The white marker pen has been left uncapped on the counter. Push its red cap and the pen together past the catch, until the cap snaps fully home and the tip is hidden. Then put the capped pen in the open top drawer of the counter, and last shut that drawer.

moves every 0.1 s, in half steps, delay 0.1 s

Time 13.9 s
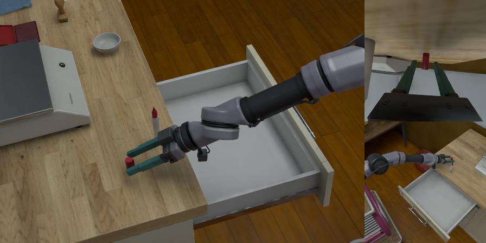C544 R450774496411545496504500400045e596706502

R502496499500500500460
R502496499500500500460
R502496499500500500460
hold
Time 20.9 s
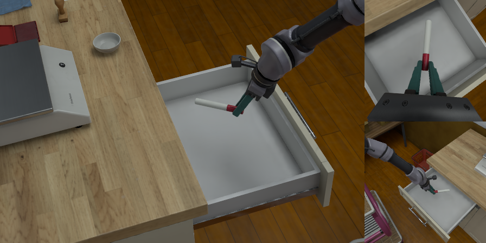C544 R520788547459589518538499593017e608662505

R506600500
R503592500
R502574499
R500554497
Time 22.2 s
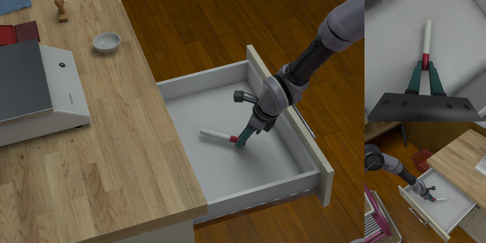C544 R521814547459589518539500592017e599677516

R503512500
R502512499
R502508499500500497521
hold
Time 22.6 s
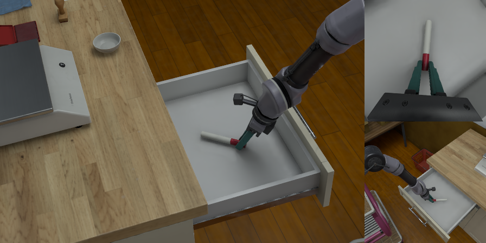C544 R521817548460590517539500592017e598680515

R500498497500500500500
hold
hold
hold
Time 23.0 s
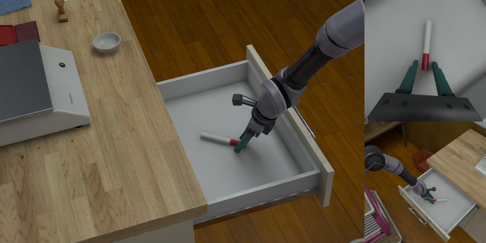C544 R521817547460590517539500592038e598680514

R502496499
R502488499
R504478499
R514462501506492500500
R522444505511482501500
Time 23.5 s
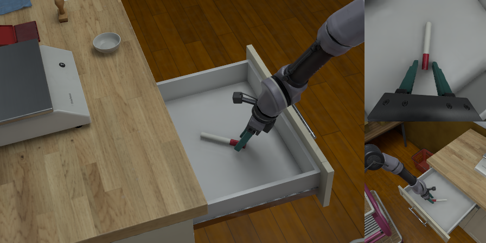C544 R522813547460590517537498593038e600676514

R535428510517472499500
R545420517523462499462
R557418518528454500500e543406560
R566422526530452498500e547412552
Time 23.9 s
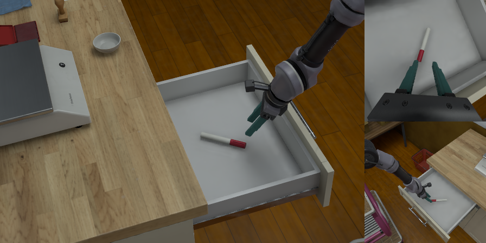C544 R531797551455587521511482598038e607657525

R573434522529456497500e547424544
R583446530526462497500e546434545
R590464529521470498500
R591480531517476499500
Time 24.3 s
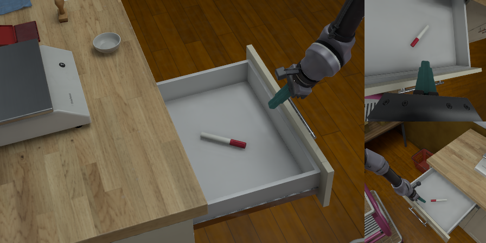C544 R548785556450583523483464592000e617642535

R586500527512484498500
R575516523507490499500
R551536514504494499500
R531550508e473538520
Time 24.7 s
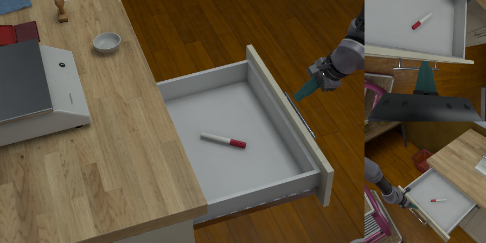C544 R564789561448582524474458587000e619642545

R513554502e467546510
R502550499
R496538498
R499524498
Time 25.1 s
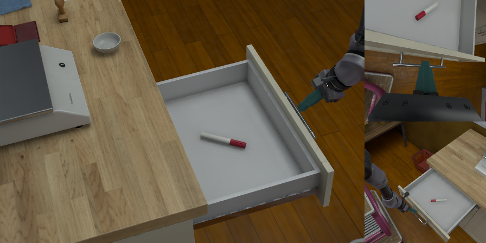C544 R564799562449582524474458587000e612651547

R502510499
hold
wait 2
R496498498
R490498498
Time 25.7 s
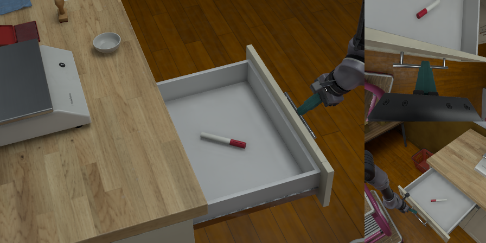C544 R564801561449582524474458587000e611652548

R481498493500498503500
R470498489497498505500
R455498483492498509500
R438498479489498515500
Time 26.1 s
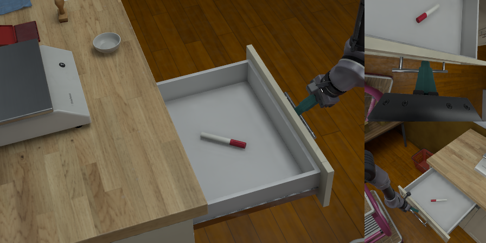C544 R559801560447581522474459587000e611654549

R416498471484496519500e493530538
R409496469481496521500e492536549
R405496468478494524500e493546560
R406496469478494524500
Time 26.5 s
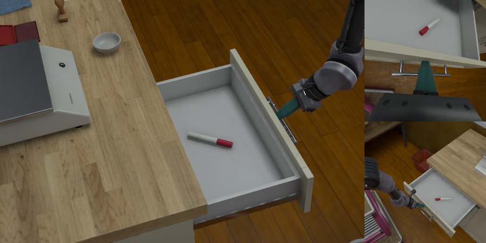C544 R541801555435575512477466591000e609661559

R403498469477494525500
R405498468477494525500
R406498469477492522500
R408496468477492522500e503592576
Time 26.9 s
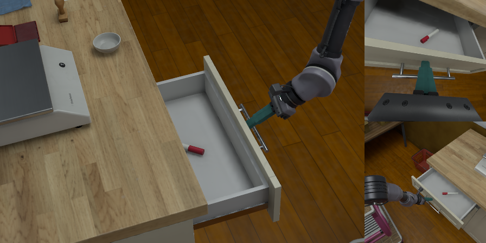C544 R521801548423563497478478595000e608676574

R406496466477492522500e507606573
R408498468476492521500e511622569
R408496468476492521500e510626552
R409496469479492518500e508628535
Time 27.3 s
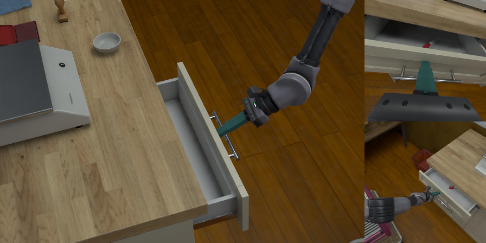C544 R500801542415549482475492596000e610700587

R412496470483492514500e505620512
R420498473488494510500
R430500476
R438500476
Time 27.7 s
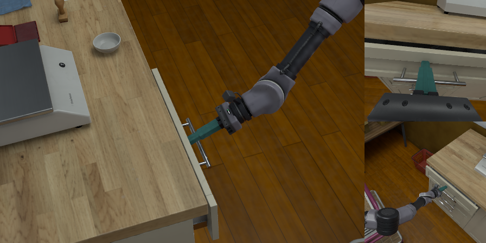C544 R481801536412538473471500596000e609721585

R449498480
R460498484
R471496488
R478496490
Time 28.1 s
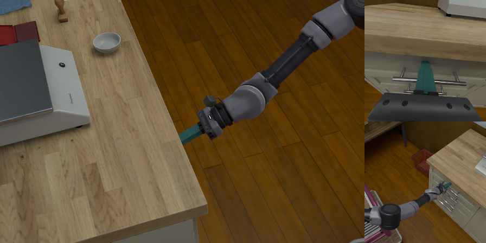C544 R470801533412538473471500596000e605727577

R486496493
R492498496
hold
hold
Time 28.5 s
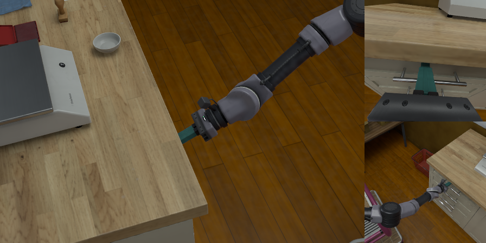C544 R468801532412538473471500596000e605729576

hold
hold
R500496497
R511494501498500501540
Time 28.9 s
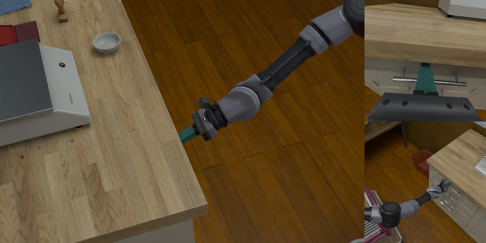C544 R469801532412538473471500596000e605728576

R535492507498500501540e509470529
R558490516500500500540e516450547
R575482521500500500540
R586478527500500500540
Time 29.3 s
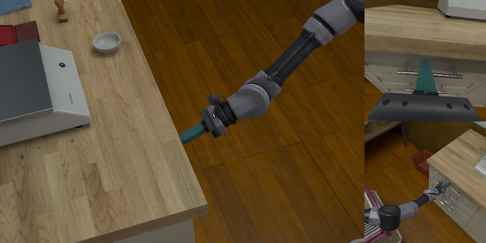C544 R479799535411537473471500596023e609720585

R582474525500500500540
R572476520500500500540e533450548
R552480512e521464532
R532486507
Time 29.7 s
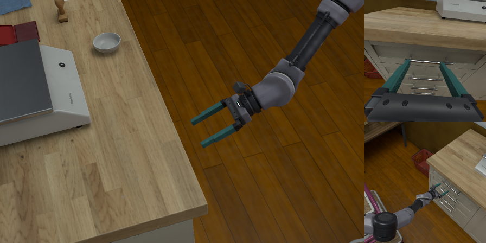C544 R494795540411537473471500596080e615710596

R517492504
hold
hold
hold
hold
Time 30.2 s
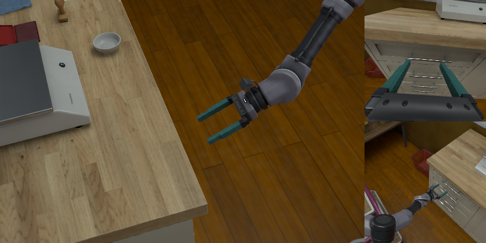C544 R496794541411537473471500596080e617709597

hold
R499498496
hold
hold
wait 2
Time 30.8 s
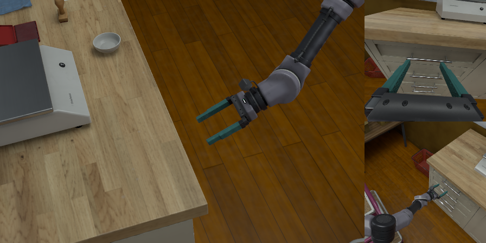C544 R496794540411537473471500596080e616709597

hold
hold
hold
hold
